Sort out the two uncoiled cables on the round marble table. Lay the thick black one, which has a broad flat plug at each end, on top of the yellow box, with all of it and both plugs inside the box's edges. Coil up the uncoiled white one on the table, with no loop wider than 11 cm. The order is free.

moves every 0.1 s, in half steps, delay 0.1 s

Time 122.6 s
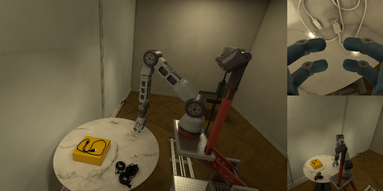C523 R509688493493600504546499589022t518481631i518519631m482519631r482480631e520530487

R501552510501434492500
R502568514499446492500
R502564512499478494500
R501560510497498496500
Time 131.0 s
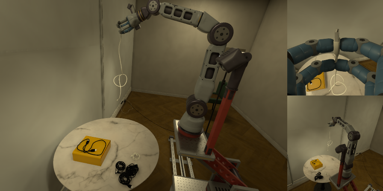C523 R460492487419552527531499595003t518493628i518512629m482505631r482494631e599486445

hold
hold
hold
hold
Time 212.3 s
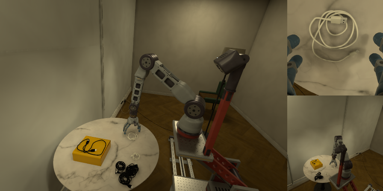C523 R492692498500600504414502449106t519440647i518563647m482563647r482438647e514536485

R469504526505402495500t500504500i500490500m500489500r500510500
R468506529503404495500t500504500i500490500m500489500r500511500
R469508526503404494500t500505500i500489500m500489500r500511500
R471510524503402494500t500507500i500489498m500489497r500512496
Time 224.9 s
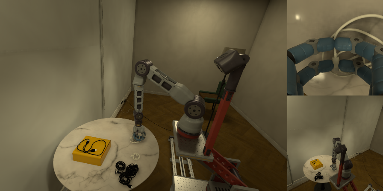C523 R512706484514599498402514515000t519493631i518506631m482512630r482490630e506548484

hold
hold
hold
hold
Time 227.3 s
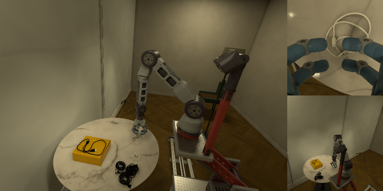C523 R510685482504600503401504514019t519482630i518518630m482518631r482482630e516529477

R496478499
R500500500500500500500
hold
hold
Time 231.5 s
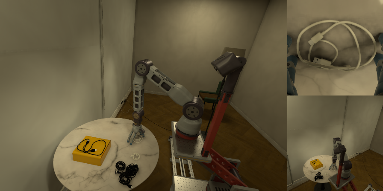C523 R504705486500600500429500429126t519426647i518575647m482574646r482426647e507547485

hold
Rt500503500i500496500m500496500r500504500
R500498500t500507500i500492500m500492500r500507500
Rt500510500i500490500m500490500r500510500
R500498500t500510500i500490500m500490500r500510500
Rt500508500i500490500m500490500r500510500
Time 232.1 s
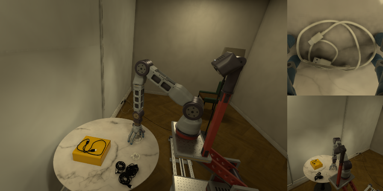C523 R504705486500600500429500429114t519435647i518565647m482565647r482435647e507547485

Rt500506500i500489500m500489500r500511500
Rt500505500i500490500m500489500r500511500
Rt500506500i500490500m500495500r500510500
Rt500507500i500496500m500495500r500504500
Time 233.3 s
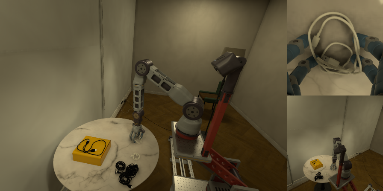C523 R504705486500600500429500429068t519455647i518539647m482540646r482461647e507547485

Rm500506500r500494500
Rm500499500r500501500
hold
Rr500502500
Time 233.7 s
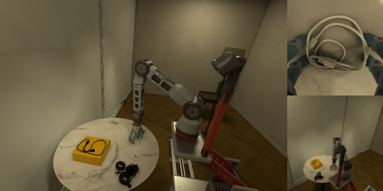C523 R504705486500600500429500429080t519452647i518548647m482550646r482451647e507547485

hold
hold
Rt500496500i500504500m500503500r500497500
Rt500493500i500507500m500507500r500493500
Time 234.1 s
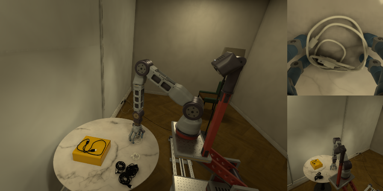C523 R504705486500600500429500429081t519451647i518548647m482549646r482451647e507547485

Rt500490500i500510500m500510500r500490500
Rt500489500i500511500m500511500r500489500
Rt500489500i500512500m500511500r500489500
Rt500489500i500512500m500511500r500489500
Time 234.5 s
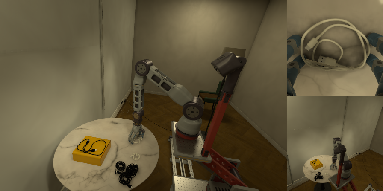C523 R504705486500600500429500429107t519438647i518561647m482561647r482439647e507547485

Ri500511500m500511500r500488500
Rt500492500i500508500m500508500
hold
Ri500501500
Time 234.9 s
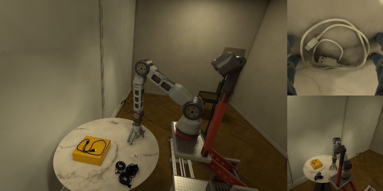C523 R504705486500600500429500429126t519427647i518573647m482573647r482427647e507547485

hold
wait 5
R500500502
hold
hold
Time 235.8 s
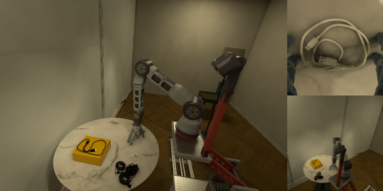C523 R504705486500600500429500429126t519427647i518573647m482573647r482427647e507547485

hold
R500486500
R500470500500500502500
R502448500503500504500
R502432500503500508500
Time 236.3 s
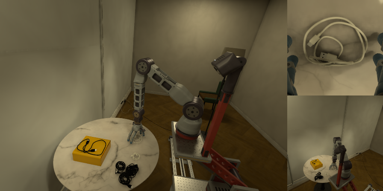C523 R504701486499600501429500429126t519427647i518573647m482573647r482427647e509544484

R498414502503500510500
R495406505506500513500
R491406509506502515500
R489416512506502513500
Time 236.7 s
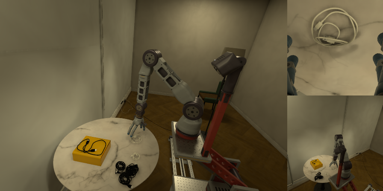C523 R503681487490599505429496429126t519427647i518573647m482573647r482427647e522524478

R491448511505502509500
R497480505
hold
hold
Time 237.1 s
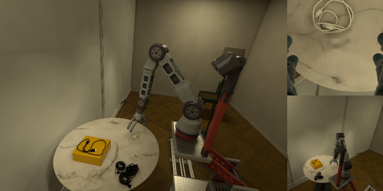C523 R502674489486599507429495430126t519427647i518573647m482573647r482427647e528519476

R500524498495510497500
R501548496493520493500
R503572494490530489500
R505578491490532489500
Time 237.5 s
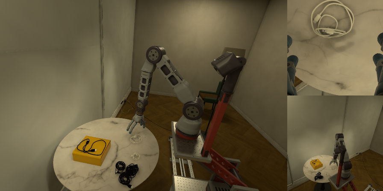C523 R502683488491599505421495439126t519427647i518573647m482573647r482427647e521526479

R501584494493528491500
R501580496495520491500
R500572498495512493500
R500558498497504494500
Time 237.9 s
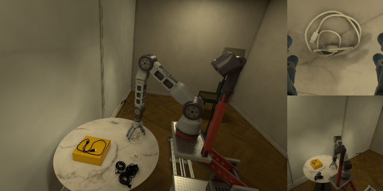C523 R503697487498600501412498452126t519427647i518573647m482573647r482427647e513537483

R500540500
R500524500500500498500
R500512500
hold
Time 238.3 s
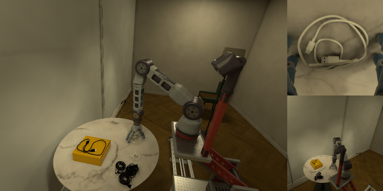C523 R503705487500600500412500453126t519427647i518573647m482573647r482427647e507547485

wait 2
Rt500503500i500498500m500496500r500503500
Rt500507500i500494500m500493500r500507500
Rt500510500i500491500m500490500r500509500
Rt500511500i500490500m500490500r500510500
Rt500508499i500490499m500490499r500510499
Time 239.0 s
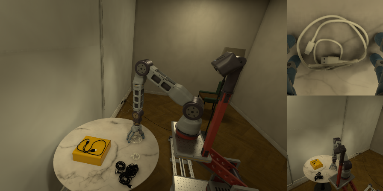C523 R503705487500600500412500453117t519434647i518567647m482566647r482434647e507547485

Rt500506499i500490499m500490499r500511499
Rt500505500i500490500m500489500r500510500
Rt500506500i500490500m500489500r500510500
Rt500507500i500490500m500494500r500506500
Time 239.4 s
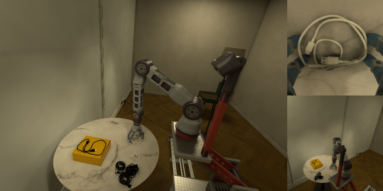C523 R503705487500600500412500453095t519443646i518554647m482553646r482447646e507547485

Rt500508500i500496500m500495500r500505500
Rt500508500i500496500m500497500r500504500
Rt500499500i500495500m500494500r500506500
Rt500502500i500488499m500488499r500512499
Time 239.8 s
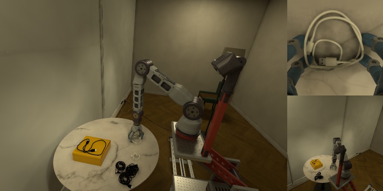C523 R503705487500600500412500453077t519453646i518546647m482545646r482454647e507547485

Rt500507500i500483498m500482498r500517498
Rt500511500i500484498m500483498r500516498
Rt500507500i500491500m500490500r500510500
Rt500501500i500502501m500500501r500500501
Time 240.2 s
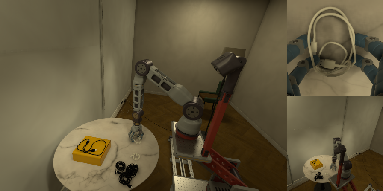C523 R503705487500600500412500453054t519460647i518529645m482529645r482469645e507547485

Rt500501500i500502501m500501501r500499501
Rm500500501
hold
hold
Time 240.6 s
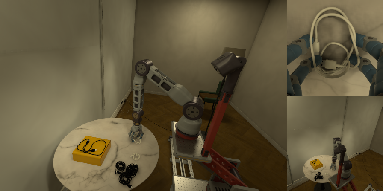C523 R503705487500600500412500453054t519461647i518531646m482530646r482469646e507547485

Rt500498501i500503502m500502501r500497502
Rt500485503i500518504m500519504r500481504
Rt500471501i500535502m500536502r500464502
Rt500470499i500538499m500538499r500460499
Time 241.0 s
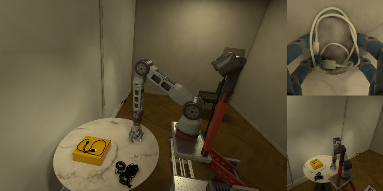C523 R503705487500600500412500453071t519452649i518539649m482538649r482462649e508546485

Rt500481498i500532495m500535494r500464495
Rt500492498i500514497m500515496r500469492
Ri500504498m500504498r500480492
Ri500499500m500498500r500494497
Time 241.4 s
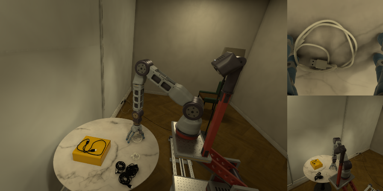C523 R503705487500600500412500453126t519427647i518575646m482575646r482421645e507547485

Rr500506502
Rr500510504
hold
Rr500505502
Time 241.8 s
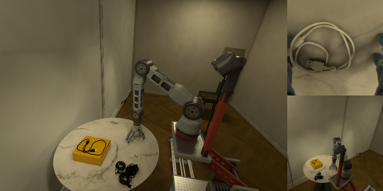C523 R503705487500600500412500453126t519427647i518573646m482573646r482424645e507547485

hold
hold
hold
hold
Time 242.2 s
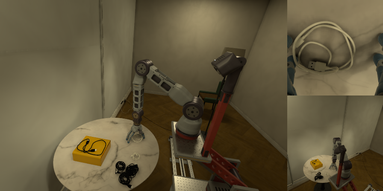C523 R503705487500600500412500453126t519427647i518573646m482573646r482427646e507547485

R506498503500502500500
R511494505
R513486506500504500500
R509478505
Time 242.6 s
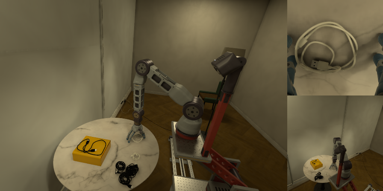C523 R504704487500600500411500454126t519427647i518573646m482573646r482427647e508545486

R506464503500502502500
R502450500503500504500
R502432498503500508500
R497420496505498509500
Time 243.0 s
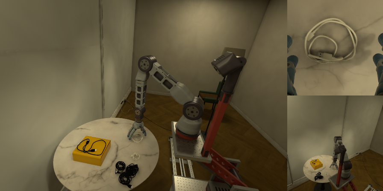C523 R505694488497600502411498455126t519427647i518573646m482573646r482427647e514536483

R497412496506498511500
R495418495506498511500
R497448496
R498480498
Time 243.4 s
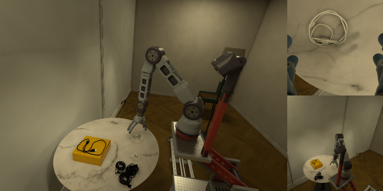C523 R504678487489599505412493454126t519427647i518573646m482573646r482427647e525522477

R498498500500500500500
R500500500
hold
R500502500500498500500t500503500i500496500m500496500r500504500
R500502500500494500500t500505500i500494500m500494500r500505500
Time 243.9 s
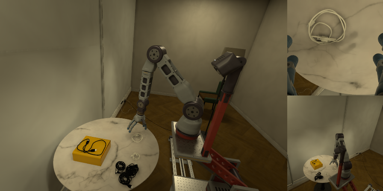C523 R504678487489599505412493453126t519427647i518573646m482573646r482427647e525522477

R500502502502490500500r500505500
R500502502502482498500t500504500i500495500m500495500r500504500
R501504504502474498500t500503500i500495500m500495500r500504500
R501506504504468497500t500503500i500495500m500495500r500504500
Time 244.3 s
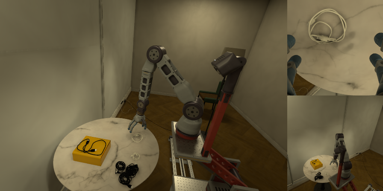C523 R504679487490599505417494445117t519433647i518566647m482565647r482434647e524522478

R503508504504468497500t500503500i500495500m500495500r500504500
R502506502504472497500t500503500i500495500m500495500r500504500
R503506504502476498500t500503500i500495500m500495500r500504500
R502504502502476498500t500503500i500495500m500495500r500504500
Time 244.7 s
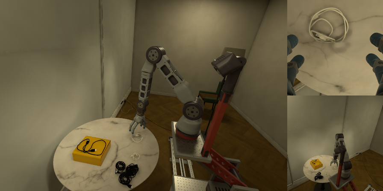C523 R504680488490599505430497429107t519437647i518560647m482559646r482439647e524523479

R501506504502476498500t500504500i500495500m500495500r500504500
R500506502502476498500t500504500i500495500m500495500r500504500
R503506504502476498500t500504500i500495500m500494500r500504500
R502504502502474498500t500504500i500495500m500494500r500504500
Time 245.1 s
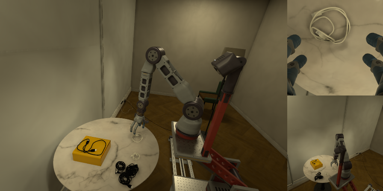C523 R505681489491599504443499418096t519442647i518554647m482553646r482444647e523524480

R503506504502474498500t500504500i500495500m500495500r500504500
R501506504502474498500t500504500i500495500m500495500r500504500
R501506504502474498500t500504500i500495500m500494500r500504500
R500506502504474497500t500504500i500495500m500495500r500505500
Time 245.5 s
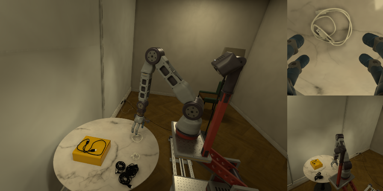C523 R505682489492600504459500409085t519447647i518548647m482547646r482448647e522525481

R501506504504474499500t500504500i500495500m500495500r500505500
R503506504502474500500t500504500i500495500m500495500r500505500
R503506504502476498500t500504500i500495500m500495500r500505500
R503506504502476498500t500504500i500495500m500495500r500505500
